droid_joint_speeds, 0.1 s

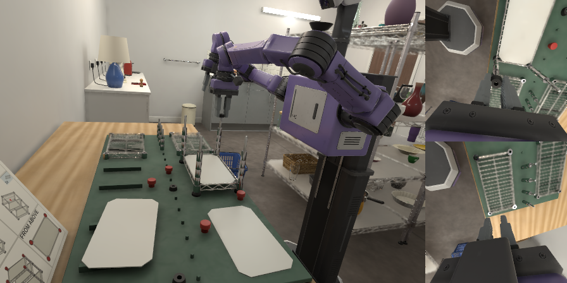R joints 116 72 93 117 -33 -128 0, 443 -296 263, 21 0 -98, 98 3 21, 20. L joints 121 6 77 86 -27 -102 17, 438 -67 206, 0 0 -100, 100 2 0, 23. Torso joints 674. Base. Camera 728 832 407, -27 -91 -32, -96 25 10

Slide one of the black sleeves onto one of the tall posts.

[0.00, 0.00, 0.00, 0.00, 0.00, 0.00, 0.00, 0.79, 0.00, 0.00, 0.00, 0.00, 0.00, 0.00, 0.00, 1.00, 0.000, 0.000, 0.000, 0.00]
